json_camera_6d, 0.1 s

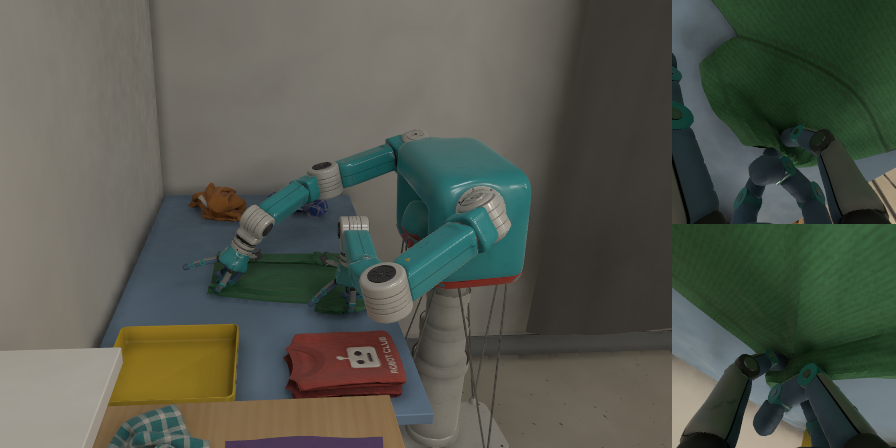R -315 168 1580, -53 81 24, 13 36 -92, 1, tips 0 -6 122, -17 0 79, 0 9 123, -98 0 106. L 35 212 1512, -4 92 38, -11 -38 92, 1, tips 0 6 122, 99 0 106, 0 -9 122, 17 0 79. Base. Camera 786, 4 -92 -38
{"right": {"position": [-0.315, 0.168, 1.580], "rotation": [0.838, 0.459, 0.296, 0.130, 0.359, -0.924], "gripper": 0.001, "thumb": [0.000, -0.006, 0.122], "index": [-0.017, 0.000, 0.079], "middle": [0.000, 0.009, 0.123], "ring": [-0.098, 0.000, 0.106]}, "left": {"position": [0.035, 0.212, 1.512], "rotation": [-0.993, 0.010, -0.119, -0.114, -0.383, 0.917], "gripper": 0.001, "thumb": [0.000, 0.006, 0.122], "index": [0.099, 0.000, 0.106], "middle": [0.000, -0.009, 0.122], "ring": [0.017, 0.000, 0.079]}, "base": [0.000, 0.000, 0.000]}

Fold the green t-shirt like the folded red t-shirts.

{"right": {"position": [-0.316, 0.167, 1.579], "rotation": [0.841, 0.457, 0.289, 0.130, 0.348, -0.928], "gripper": 0.000, "thumb": [0.000, 0.000, 0.118], "index": [-0.017, 0.000, 0.080], "middle": [0.000, 0.001, 0.119], "ring": [-0.098, 0.000, 0.106]}, "left": {"position": [0.034, 0.209, 1.512], "rotation": [-0.993, 0.014, -0.117, -0.114, -0.372, 0.921], "gripper": 0.000, "thumb": [0.000, 0.000, 0.118], "index": [0.098, 0.000, 0.106], "middle": [0.000, -0.002, 0.119], "ring": [0.017, 0.000, 0.080]}, "base": [0.000, 0.000, 0.000]}
